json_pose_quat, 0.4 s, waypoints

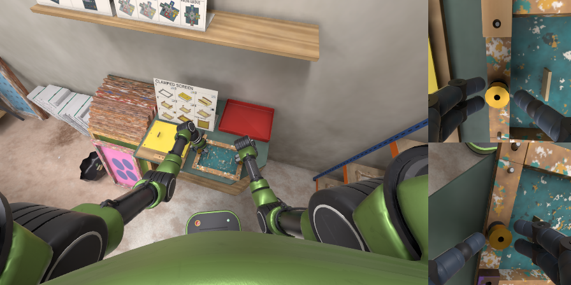R 445 -203 59, 2 20 -98, 6 98 20, 30, tips 0 -24 145, 12 24 147, -12 23 146. L 539 52 56, 4 6 -100, -44 -89 -7, 31, tips 0 24 146, 12 -24 147, -12 -23 147. Base. Head -5 62. Camera 99 -6 986, 47 -4 -88, -8 -100 0
{"right": {"position": [0.445, -0.203, 0.059], "rotation": [0.007, 0.030, 0.995, 0.099], "gripper": 0.030, "thumb": [0.000, -0.024, 0.145], "index": [0.012, 0.024, 0.147], "middle": [-0.012, 0.023, 0.146]}, "left": {"position": [0.539, 0.052, 0.056], "rotation": [0.036, -0.973, 0.227, -0.011], "gripper": 0.031, "thumb": [0.000, 0.024, 0.146], "index": [0.012, -0.024, 0.147], "middle": [-0.012, -0.023, 0.147]}, "base": [0.000, 0.000, 0.000], "head": [-0.081, 1.079]}

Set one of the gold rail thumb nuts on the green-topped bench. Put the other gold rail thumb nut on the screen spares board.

{"right": {"position": [0.441, -0.202, 0.060], "rotation": [0.049, 0.515, 0.851, 0.084], "index": [0.012, 0.023, 0.147]}, "left": {"position": [0.537, 0.054, 0.058], "rotation": [0.024, -0.737, 0.675, -0.024]}, "base": [0.000, 0.000, 0.001]}
